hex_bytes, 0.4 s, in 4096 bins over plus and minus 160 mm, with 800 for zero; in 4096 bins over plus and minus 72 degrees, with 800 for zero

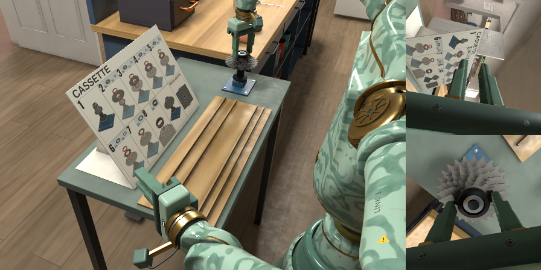R 144 593 1155, 0 100 0, -81 0 -58, 52. L -106 505 470, -62 1 79, 0 -100 1, 17. Base. Camera 734, 1 64 77, 100 -1 0

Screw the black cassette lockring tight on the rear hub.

8018038088087FF891AB8800800800800800800D7E800800800
